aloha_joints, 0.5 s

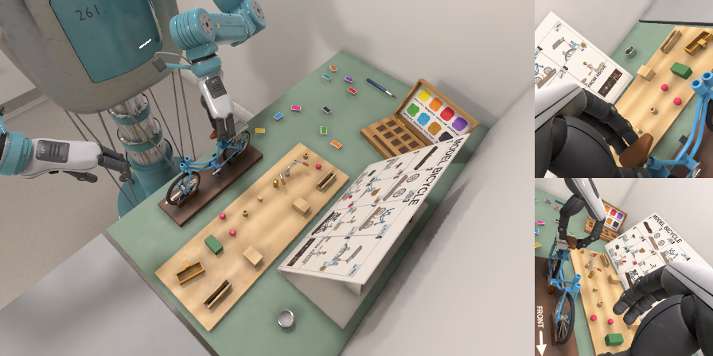R joints 8 50 -3 127 77 -72 -11, 371 -220 233, -2 23 -97, 67 73 16, 44, tips 15 17 125, 24 77 126, 7 76 125. L joints 37 18 -57 121 13 -99 50, 396 39 170, -4 2 -100, -97 23 5, 22, tips 15 -26 124, 24 -63 125, 7 -63 125. Torso joints 404. Base. Camera 797 -277 735, -34 43 -84, 74 67 5
[0.639, 0.322, -0.999, 2.113, 0.226, -1.723, 0.875, 0.23, 0.015, -0.026, 0.124, 0.024, -0.063, 0.125, 0.007, -0.063, 0.125, 0.140, 0.874, -0.056, 2.221, 1.343, -1.251, -0.195, 0.46, 0.015, 0.017, 0.125, 0.024, 0.077, 0.126, 0.007, 0.076, 0.125, 0.404, 0.000, 0.000, 0.000]

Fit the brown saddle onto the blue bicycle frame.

[0.634, 0.322, -1.002, 2.109, 0.221, -1.715, 0.876, 0.07, 0.016, -0.037, 0.121, 0.023, -0.059, 0.123, 0.007, -0.056, 0.122, 0.140, 0.874, -0.055, 2.221, 1.343, -1.251, -0.195, 0.46, 0.016, 0.017, 0.125, 0.024, 0.077, 0.125, 0.007, 0.076, 0.125, 0.404, 0.000, 0.000, 0.000]
